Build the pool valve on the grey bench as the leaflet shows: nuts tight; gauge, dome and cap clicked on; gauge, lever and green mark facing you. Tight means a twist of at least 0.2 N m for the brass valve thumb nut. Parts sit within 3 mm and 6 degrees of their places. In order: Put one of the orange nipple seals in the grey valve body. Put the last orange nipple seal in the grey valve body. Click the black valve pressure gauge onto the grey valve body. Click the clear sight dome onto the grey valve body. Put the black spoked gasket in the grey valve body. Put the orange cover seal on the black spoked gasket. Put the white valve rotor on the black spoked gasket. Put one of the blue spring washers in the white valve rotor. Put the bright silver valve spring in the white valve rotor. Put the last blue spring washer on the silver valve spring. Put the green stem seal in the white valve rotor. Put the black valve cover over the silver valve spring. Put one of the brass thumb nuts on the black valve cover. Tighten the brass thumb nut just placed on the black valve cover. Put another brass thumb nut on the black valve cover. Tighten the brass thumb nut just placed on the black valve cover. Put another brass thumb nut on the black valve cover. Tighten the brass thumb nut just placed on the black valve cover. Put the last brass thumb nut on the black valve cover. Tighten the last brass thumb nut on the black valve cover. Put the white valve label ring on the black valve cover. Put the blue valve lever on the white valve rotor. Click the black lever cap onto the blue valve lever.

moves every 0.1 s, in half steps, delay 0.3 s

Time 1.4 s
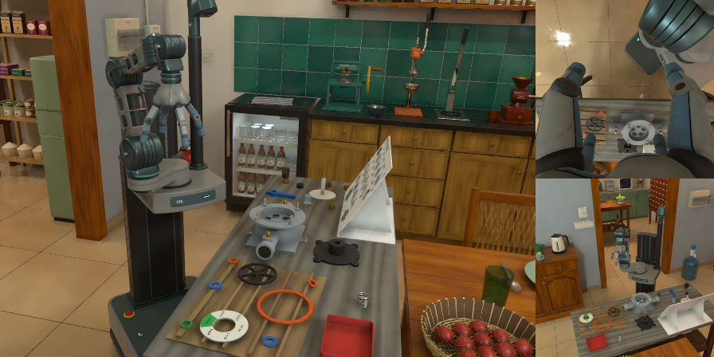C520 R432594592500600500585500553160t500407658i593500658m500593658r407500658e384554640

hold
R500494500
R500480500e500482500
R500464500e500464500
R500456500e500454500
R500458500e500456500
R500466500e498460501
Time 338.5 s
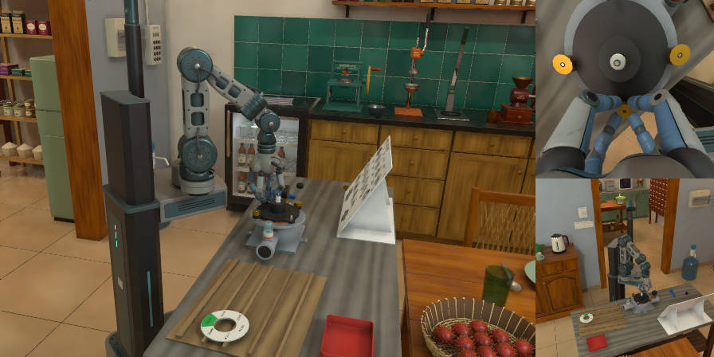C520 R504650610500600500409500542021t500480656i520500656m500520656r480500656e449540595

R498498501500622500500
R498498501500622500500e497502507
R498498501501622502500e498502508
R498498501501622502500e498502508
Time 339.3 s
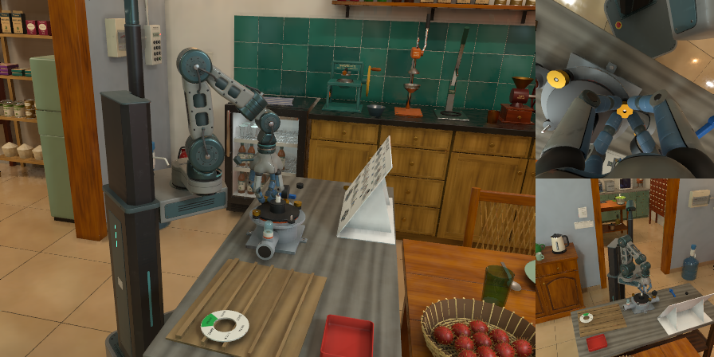C520 R504650610500600500561500579020t500480656i520500656m500519656r480500656e449541595

R498498501500622500500e494502510
R498498501500622500500e494502513
R500498500500622500500e503492498
R500498500502622499500e501494502
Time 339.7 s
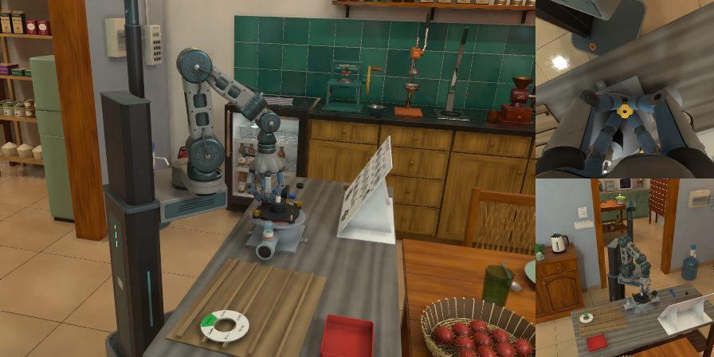C520 R504650610500600499600500502020t500481656i520500656m500520656r480500656e449541595

R498498501501622497500e500496500
R501498502500622500500e496500500
R500496500500614500500e499500498
R501498502500572500500e496502500
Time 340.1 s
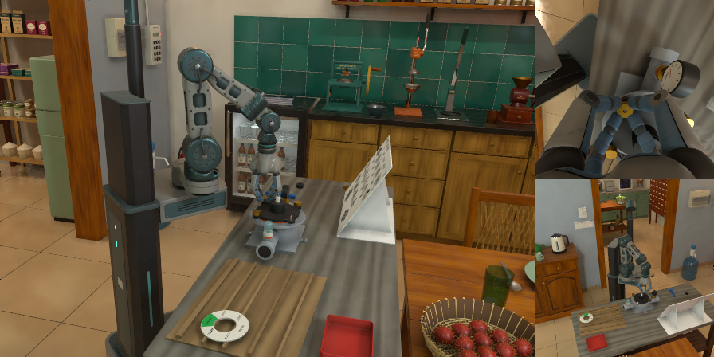C520 R504650610500600500564500423020t500481656i520500656m500520656r481500656e449541595

R498498501499528498500e497500499
R500498500500504500500e497498499
Re499500498
Rt500504498i493500497m499492496r506500497e498502501
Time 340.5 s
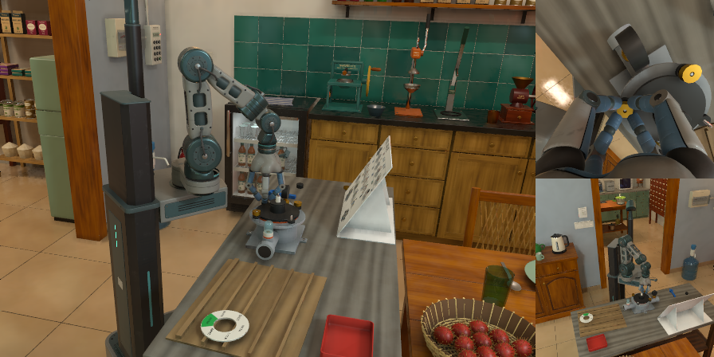C520 R504650610500600500494500400020t500481656i520500656m500520656r481500656e449541595

Rm499492496e497500499
Rm499492496e497500499
Rm499491496r507500497
hold
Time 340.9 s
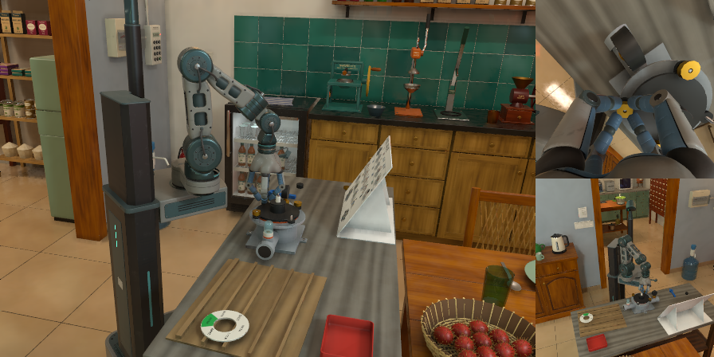C520 R504650610500600500492500400020t500480656i520500656m500520656r481500656e449541595

Rt500502499i496500498m500496498r503500498
R498498501500496500500t500500501i501500500m500501500r500500499
R500498500500470500500t500498500i502500500m500502500r498500500
R500498500500426500500t500496500i504500500m500504500r496500500
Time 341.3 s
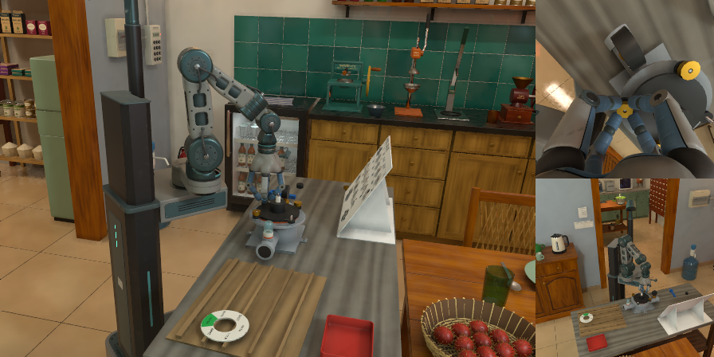C520 R504650610500600500492500400021t500480656i520500656m500520656r480500656e449541595

R500498500500394500500t500493500i506500500m500506500r493500501
R501500502500382500500t500493500i507500500m500506500r493500501
R501500502500382500500i505500501m500505501
R500500500500382500500
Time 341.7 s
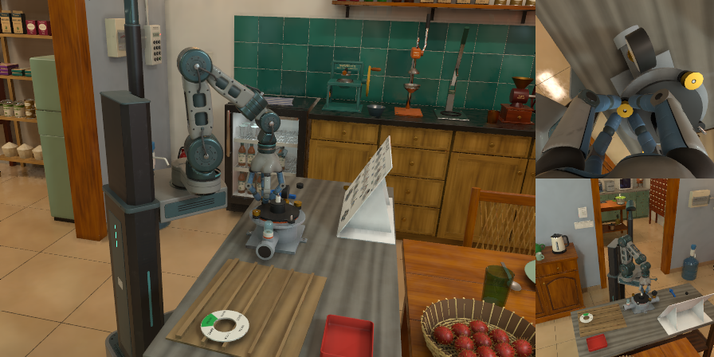C520 R504650610500600500518500402025t500478657i523500657m500522657r478500656e449541595

R500500500500382500500t500500501
R500500500500382500500
R500500500500382500500
R500500500500382500500
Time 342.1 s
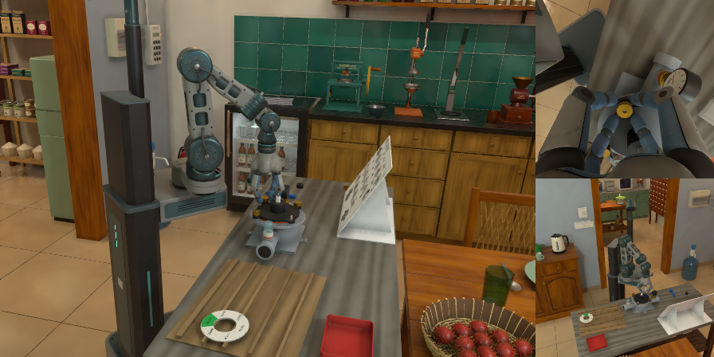C520 R504650611500600500580500441038t500471657i529500657m500528657r472500657e449541595

R500500500500382500500
R500500500500382500500
R500500500500382500500
R500500500500382500500
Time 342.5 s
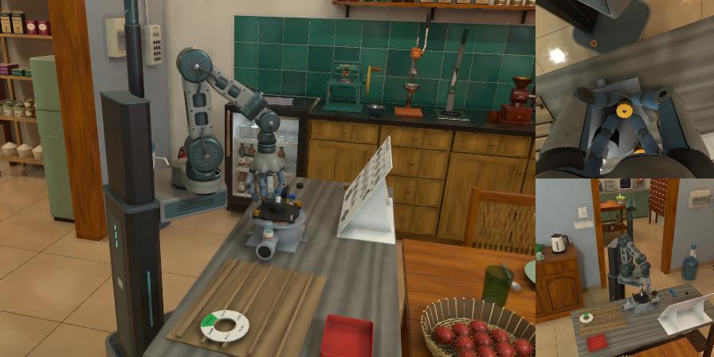C520 R504650610500600500594500534038t500471658i529500657m500529657r471500657e449541595

R500500500499382498500
R500500500499380498500
R498500501500380500500
R500500500498382501500
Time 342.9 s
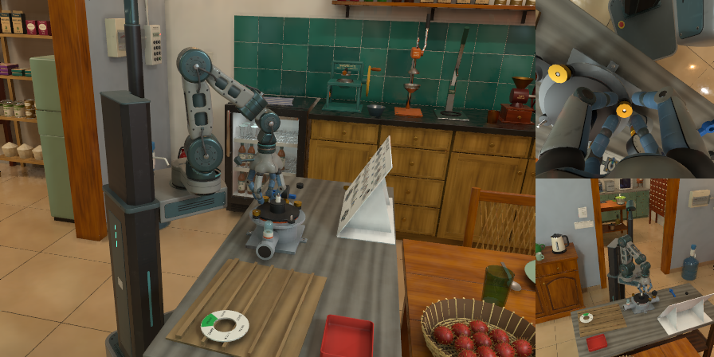C520 R504650610500600501535500594038t500472658i529500657m500529657r471500657e449541595

R500498500500382500500
R500498500500382500500
R500500500499382498500
R501500502499382498500
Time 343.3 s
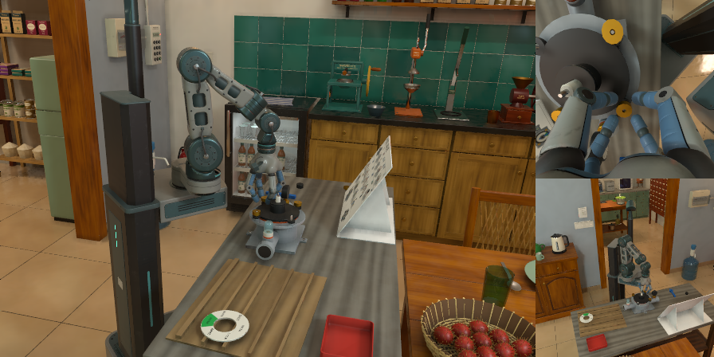C520 R504650611500600501460499592038t500472658i529500657m500529657r471500657e449541595

R500500500500408500500
R500500500500454500500
hold
hold
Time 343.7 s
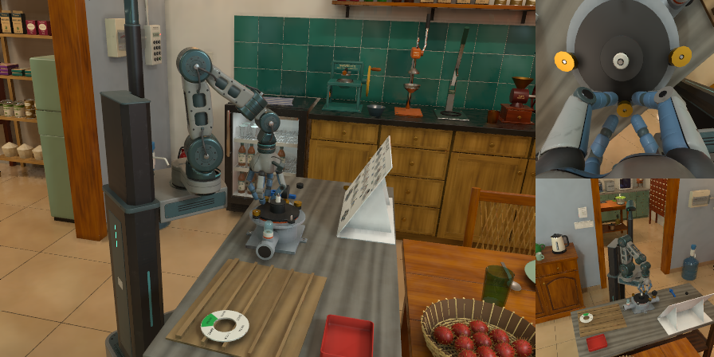C520 R504650611500600500402500518038t500472658i529500657m500529657r471500657e449541595

hold
Rt500512500i488500500m500488500r511500501
hold
Rt500506499i489500500m500493500r510500500
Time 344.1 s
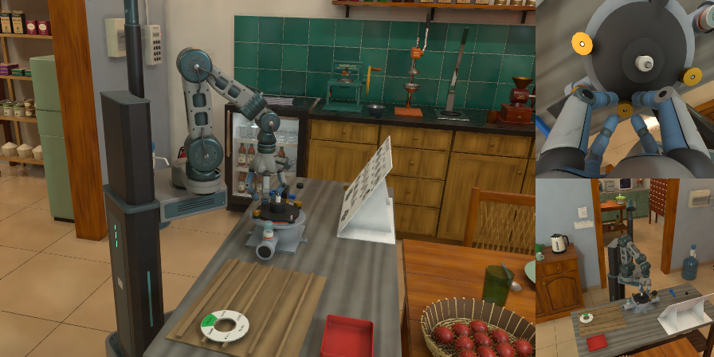C520 R504650611500600500400500497038t500472658i529500657m500529657r471500657e449541595

R500500500500508500500t500501499i497500500m500495500
R500500500500550500500t500506497i494500497m500494497r505500497
R500500500500594500500t500510496i489500494m500489494r510500495
R500500500500616500500t500510496i488500493m500488493r511500494
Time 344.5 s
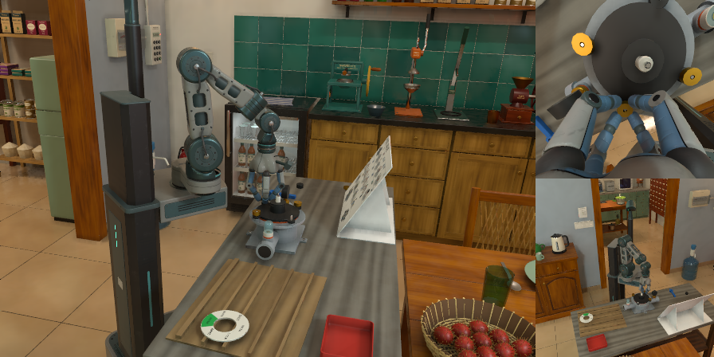C520 R504650611500600500400500498023t500479658i521500659m500521658r480500658e449541595

R498500501500620500500t500510496i487500493m500487493r512500494
R498500501500620500500t500511495i486500493m500486493r513500493
R498500501501620502500i485500493m500485493
R498498501501620502500r513500493e499502505
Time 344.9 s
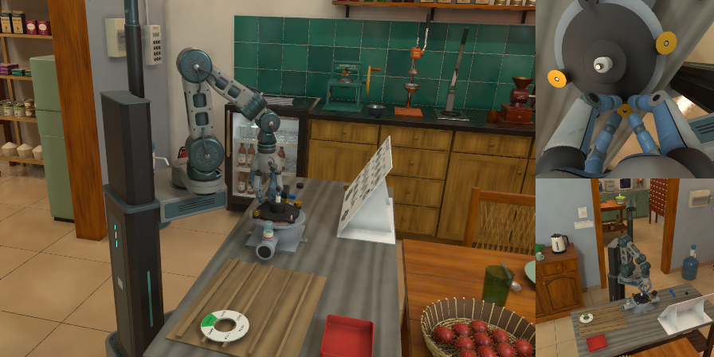C520 R504650610500600500414500552020t500481658i520500658m500520657r481500657e449541595

R498498501500620500500e497502507
R498500501500620500500e497502507
R498500501500618500500e498500508
R498498501500618500500e498500508
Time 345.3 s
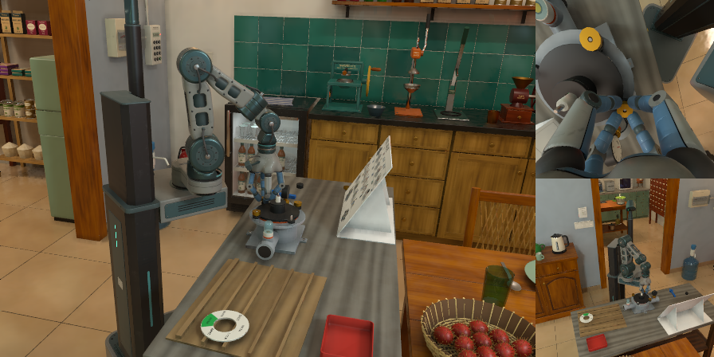C520 R504650610500600500497500600020t500481657i520500657m500519657r481500657e449541595

R498498501500620500500e498500508
R498500501502620499500e496502509
R498500501502620499500e494502510
R498498501500620500500e495502512
